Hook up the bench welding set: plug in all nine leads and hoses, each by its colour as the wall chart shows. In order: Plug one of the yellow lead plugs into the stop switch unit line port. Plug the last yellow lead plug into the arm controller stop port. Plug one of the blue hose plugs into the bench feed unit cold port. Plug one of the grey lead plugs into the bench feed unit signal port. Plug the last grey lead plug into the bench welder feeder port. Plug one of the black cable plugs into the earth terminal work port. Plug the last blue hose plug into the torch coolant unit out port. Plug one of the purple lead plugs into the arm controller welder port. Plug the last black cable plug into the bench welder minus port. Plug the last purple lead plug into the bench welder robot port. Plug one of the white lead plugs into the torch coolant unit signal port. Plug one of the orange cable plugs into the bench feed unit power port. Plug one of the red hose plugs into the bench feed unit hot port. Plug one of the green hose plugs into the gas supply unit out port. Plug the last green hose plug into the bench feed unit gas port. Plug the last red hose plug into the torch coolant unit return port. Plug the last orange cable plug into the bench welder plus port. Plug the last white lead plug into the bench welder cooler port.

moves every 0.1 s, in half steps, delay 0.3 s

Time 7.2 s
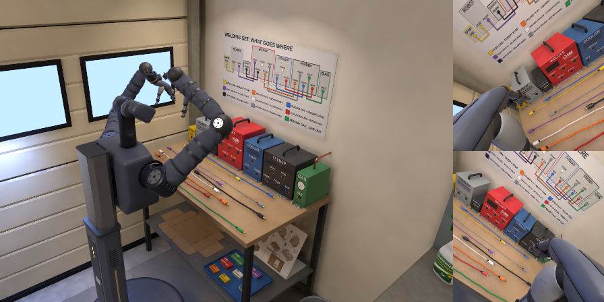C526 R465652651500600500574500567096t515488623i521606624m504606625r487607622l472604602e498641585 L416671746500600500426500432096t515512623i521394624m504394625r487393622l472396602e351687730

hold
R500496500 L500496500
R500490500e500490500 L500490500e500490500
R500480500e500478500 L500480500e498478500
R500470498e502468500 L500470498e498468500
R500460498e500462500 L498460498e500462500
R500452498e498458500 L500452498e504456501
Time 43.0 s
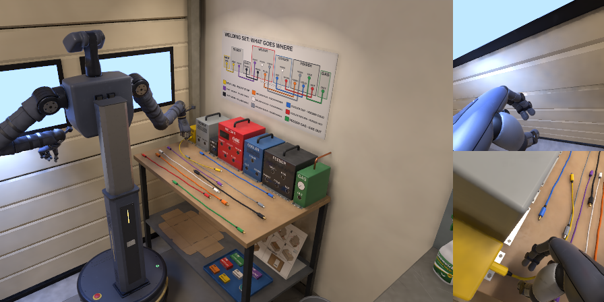C526 R430763832482591538553542426023t515528624i524566625m506566625r490540566l479539559e405712755 L267741690498598519594509466023t515472624i524434625m506434625r490460566l479461560e238689613

R500502502
R496500499500498500500
R481494485498484498500
R468490470497470495500
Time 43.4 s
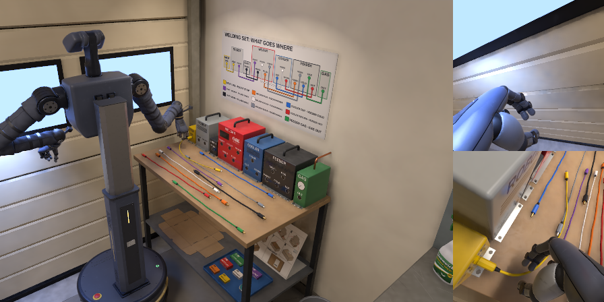C526 R428763831481591538553542426023t515528624i524566625m506566625r490540566l479539559e404713754 L267741691498598519594509466023t515472624i524434625m506434625r490460566l479461560e238689613

R461490464495464495500
R461490464495464495500
R461490466497464495500
R461490466497462493500
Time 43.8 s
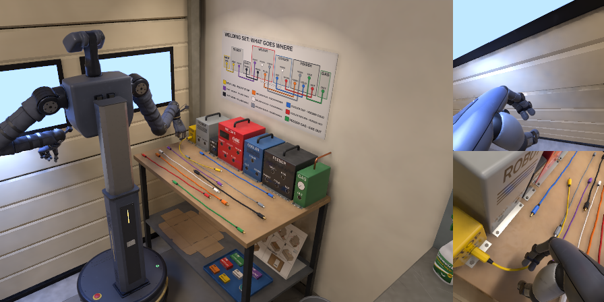C526 R422761825478592532567538437023t515528624i524566625m506566625r490540566l479539559e404716747 L267741690498598519594509466023t515472624i524434625m506434625r490460566l479461560e238689613

R461490464497462493500e518506459
R459490464497464493500e519504461
R459490466497464493500
R461490466499464494500
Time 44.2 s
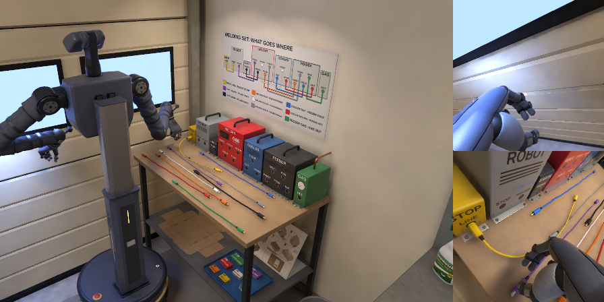C526 R414759819475594524583534455023t515528624i524566625m506566625r490540566l479539559e405718740 L267741691498598519594509466023t515472624i524434625m506434625r490460566l479461560e238689613

R463490465499464494500
R461490464499464494500
R459490466499464494500
R459488466501462494500
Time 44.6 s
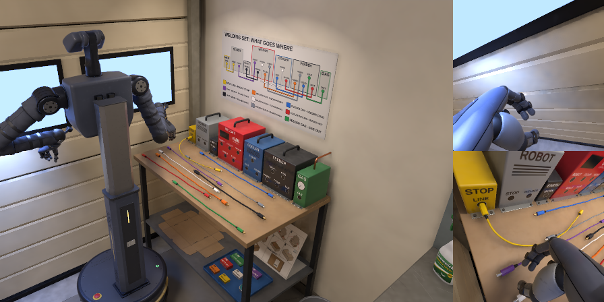C526 R405757811475595516594528479023t515528624i524566625m506566625r490540566l479539559e409719731 L267741690498598519594509466023t515472624i524434625m506434625r490460566l479461560e238689613

R461488466501462494500e529492472
R461490464501464494500e530490476
R461490464503464495500
R459490464503464495500
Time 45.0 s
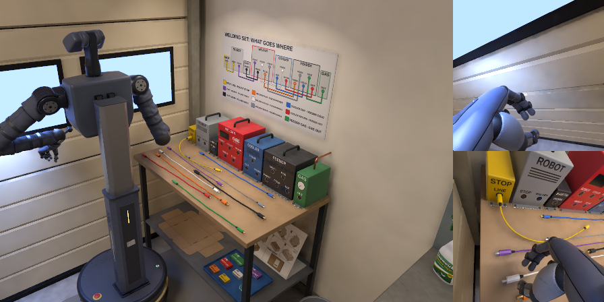C526 R395754801477597509597523510023t515528624i524566625m506566625r490540566l479539559e414718722 L267741690498598519594509466023t515472624i524434625m506434625r490460566l479461560e238689613

R459490466503464495500
R459490466503464495500
R459490464505464495500
R461490464505464495500e531484489
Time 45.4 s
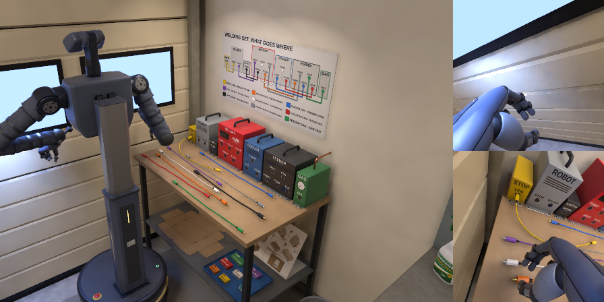C526 R386752794479598505591517537023t515528624i524566625m506566625r490540566l479539559e420716717 L267741690498598519594509466023t515472624i524434625m506434625r490460566l479461560e238689613

R461490464505462495500
R461490464505462497500
R461490464505464497500
R459490464505464497500
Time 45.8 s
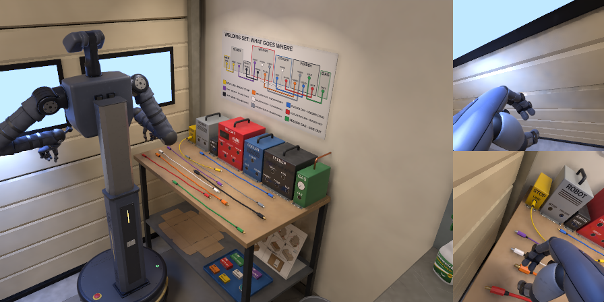C526 R377750786483598503578511562023t515528624i524566625m506566625r490540566l479539559e425713715 L267741690498598519594509466023t515472624i524434625m506434625r490460566l479461560e238689613

R459488464507464497500e524484503
R461490464507464497500
R461490464506464499500
R461490464506464499500
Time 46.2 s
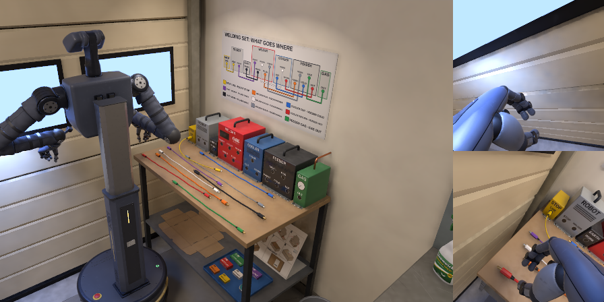C526 R368747778485599503558506581023t515528624i524566625m506566625r490540566l479539559e430710714 L267741690498598519594509466023t515472624i524434625m506434625r490460566l479461560e238689613

R459490464506462499500
R459490464506462499500e517488514
R461490464506464499500e515488516
R461490464508464502500e513490515
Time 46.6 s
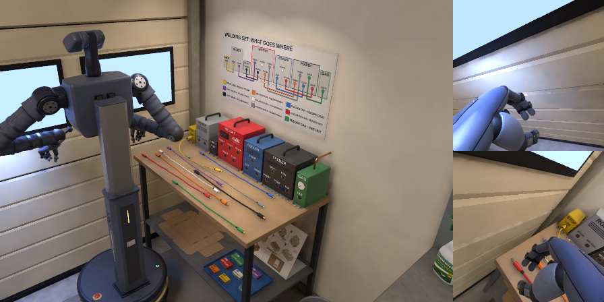C526 R359745770485599504533501594023t515528624i524566625m506566625r490540566l479539559e434707715 L267741690498598519594509466023t515472624i524434625m506434625r490460566l479461560e238689613

R461490464508464502500e513490515
R461490464506464501500
R461490464505464503500
R464490467505466503500
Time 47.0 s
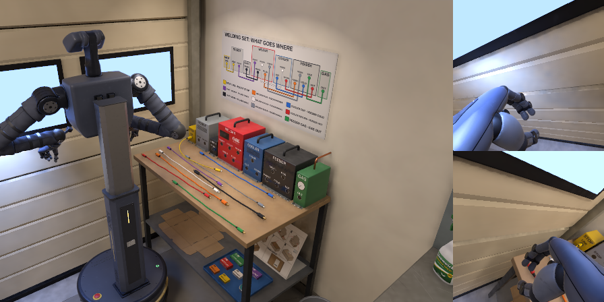C526 R351743762484599506505495600023t515528624i524566625m506566625r490540566l479539559e437705718 L267741690498598519594509466023t515472624i524434625m506434625r490460566l479461560e238689613

R478494479504478501500
hold
hold
hold
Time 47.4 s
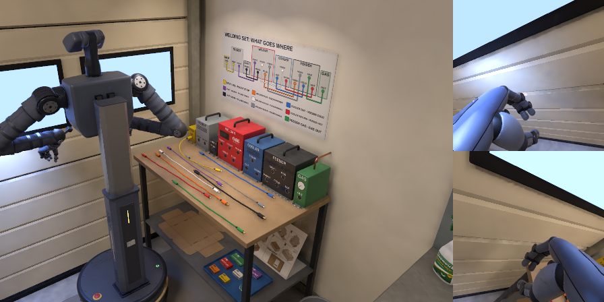C526 R343741755482598506482491598023t515528624i524566625m506566625r490540566l479539559e437704721 L267741690498598519594509466023t515472624i524434625m506434625r490460566l479461560e238688613

B496500500
B485500500
B470500500
B457500499
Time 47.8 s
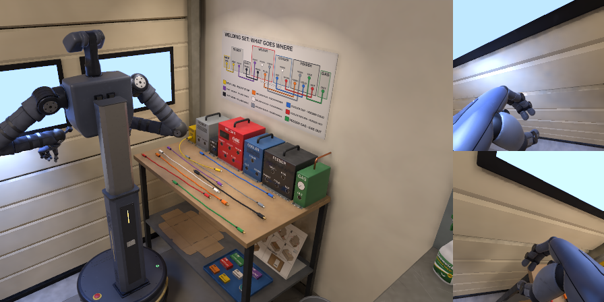C526 R344741755482598505482491598023t515528624i524566625m506566625r490540566l479539559e438704721 L267741690498598519594508466023t515472624i524434625m506434625r490460566l479461560e238688613

R509496490502500502500 B449500499
B446500499
B450500499
B459500499
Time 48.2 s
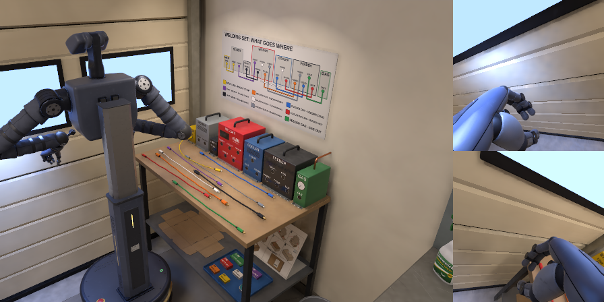C526 R355741742481598505482491598023t515528624i524566625m506566625r490540566l479539559e449704708 L279741677498598519594508466023t515472624i524434625m506434625r490460566l479461560e249688600

B472500500
B487500500
B498500498
R494502507 B501500494
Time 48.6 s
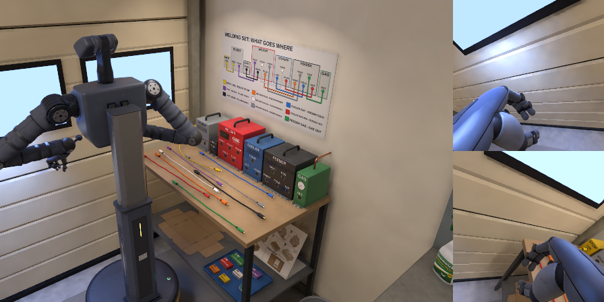C526 R367741727481598506483491598023t515528624i524566625m506566625r490540566l479539559e461704693 L291740663498598520594509466023t515472624i524434625m506434625r490460566l479461560e261688586

B501500489
B500500484
B500500479
B500500474
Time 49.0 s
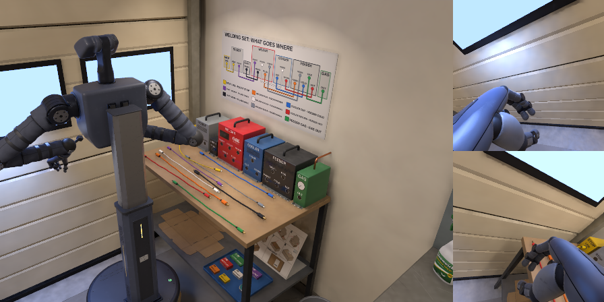C526 R368741728481598506484491598023t515528624i524566625m506566625r490540566l479539559e462704692 L291741664498598519593508465023t515472624i524434625m506434625r490460566l479461560e261688586

L500500502 B500500470
B500500466
R502500500 B500500461
B500500457
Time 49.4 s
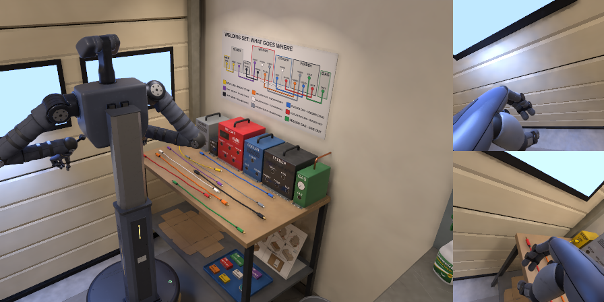C526 R375741728482598507492491599023t515528624i524566625m506566625r490540566l479539559e466704685 L294741671500598520590509458023t515472624i524434625m506434625r490460566l479461560e257688596

B500500453
R500500500 L502500500 B500500449
B500500445
B500500441
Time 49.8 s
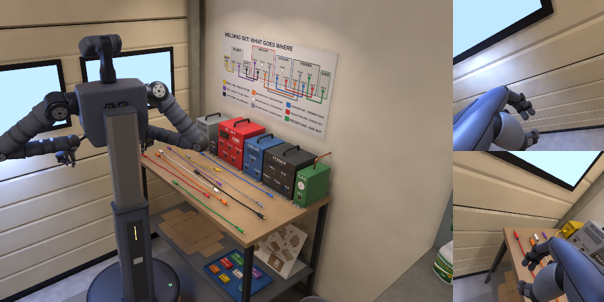C526 R387741727483598510505491599023t515528624i524566625m506566625r490540566l479539559e472703673 L298741681502598519584509446023t515472624i524434625m506434625r490460566l479461560e252689612

B500500438
B500500435
B500500432
B500500429
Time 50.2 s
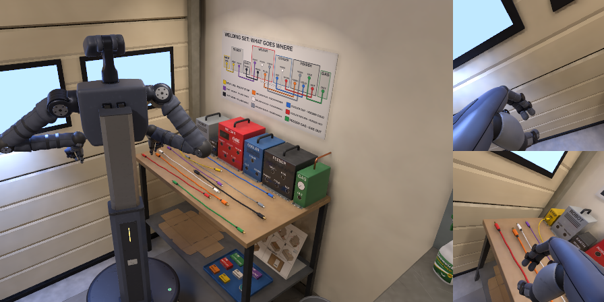C526 R402741724485598512522491597023t515528624i524566625m506566625r490540566l479539559e476703655 L307741695506598519573509432023t515472624i524434625m506434625r490460566l479461560e249689635

B500500427
B500500424
B500500422
B500500420
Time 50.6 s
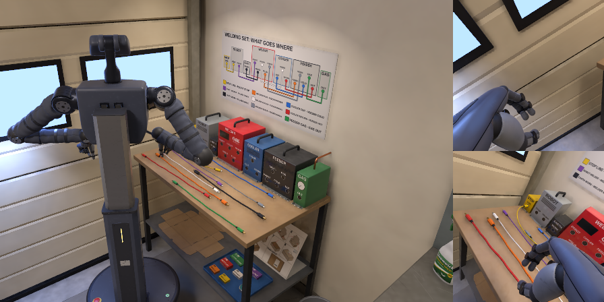C526 R420741716488598515543491590023t515528624i524566625m506566625r490540566l479539559e477703633 L320741708510598517557509418023t515472624i524434625m506434625r490460566l479461560e251689662

B500500419
B500500417
B500500416
R500500498 B500500415
